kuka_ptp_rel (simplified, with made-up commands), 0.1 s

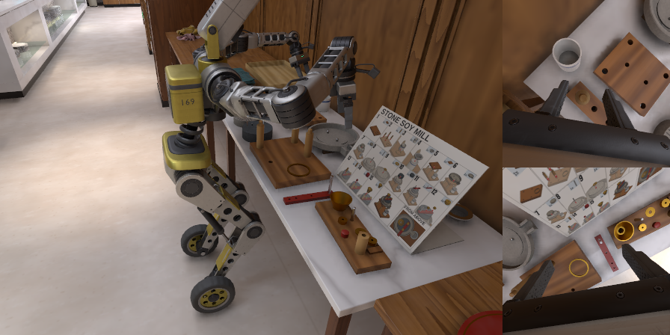R joints 134 73 -110 114 -78 100 60, 383 -341 281, 16 -6 -98, -34 -94 0, 110. L joints 96 49 -99 48 -57 75 -65, 598 374 171, 26 -43 -87, -86 -51 0, 56. Torso joints 321. Base. Camera -180 -1158 697, 25 80 -54, 95 -30 1

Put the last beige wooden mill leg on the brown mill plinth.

R: PTP_REL {A1 -0.03, A2 -0.10, A3 -0.01, A4 -0.06, A5 0.02, A6 -0.02, A7 0.03}
L: PTP_REL {A1 -1.42, A2 -0.05, A3 0.18, A4 -0.26, A5 0.14, A6 -1.01, A7 -0.75}
